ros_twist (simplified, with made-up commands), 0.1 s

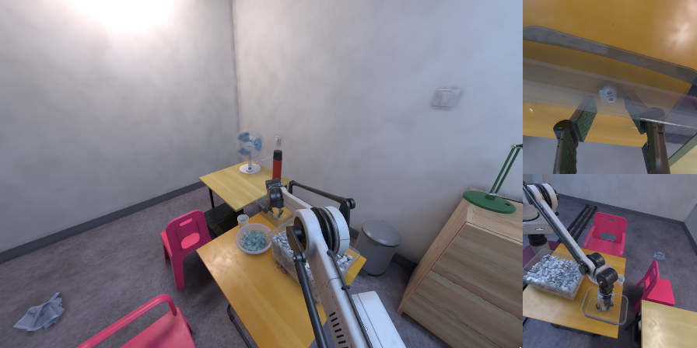R 852 496 21, 24 0 -97, 1 100 0, 36. Base. Camera 63 237 755, 80 36 -48, 41 -91 0

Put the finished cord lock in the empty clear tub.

twist: {linear: {x: 0.001, y: 0.000, z: 0.146}, angular: {x: 0.00, y: 0.00, z: 0.00}}
gripper: {position: 0.036}
cmd_vel: {linear: {x: 0.000, y: 0.000}, angular: {z: 0.00}}
